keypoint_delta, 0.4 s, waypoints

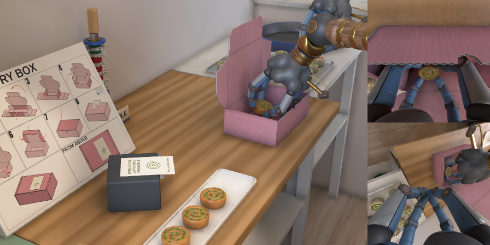R 377 490 1509, -48 84 -26, -87 -49 5, 11, tips 0 -17 177, 9 -2 177, -2 13 177, -10 -2 177. L 227 606 1372, -43 86 28, 13 37 -92, 50, tips 0 36 178, 36 1 178, 0 -34 179, -35 1 179. Base. Camera 647, 0 43 90, 100 1 0

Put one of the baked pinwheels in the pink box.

R500500500491494500510505499t500518489i475499482m500474482r525501482 L497506501498494514502504487t500495498i494500498m499507497r507501497 B500500500
